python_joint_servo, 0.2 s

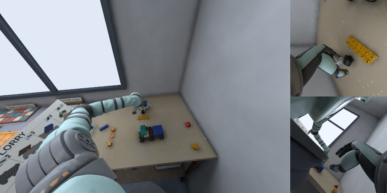R joints -33 33 -11 136 136 -58 -81, 198 -101 156, 29 82 -50, 17 47 87, 35, tips 13 16 104, 18 63 106, 4 64 105. L joints 23 66 -29 94 64 -61 -6, 495 450 47, 13 53 -84, -75 60 26, 29, tips 13 -11 105, 13 -68 105, 5 -37 62. Torso joints 283. Base. Head 40 35. Camera 103 58 623, 58 53 -63, 64 -77 -5
right.servo_j([-0.573, 0.573, -0.195, 2.369, 2.377, -1.013, -1.409])
right.gripper.move(0.035)
right.move_thumb(0.013, 0.016, 0.104)
right.move_index(0.018, 0.063, 0.106)
right.move_middle(0.004, 0.064, 0.105)
left.servo_j([0.396, 1.160, -0.514, 1.641, 1.123, -1.061, -0.102])
left.gripper.move(0.029)
left.move_thumb(0.013, -0.011, 0.105)
left.move_index(0.013, -0.068, 0.105)
left.move_middle(0.005, -0.037, 0.062)
torso.move(0.283)
base.move(0.000, 0.000, 0.000)
head.move(0.698, 0.612)

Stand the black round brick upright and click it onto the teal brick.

right.move_thumb(0.013, 0.015, 0.104)
left.servo_j([0.386, 1.154, -0.511, 1.631, 1.115, -1.034, -0.114])
left.move_thumb(0.013, -0.010, 0.105)
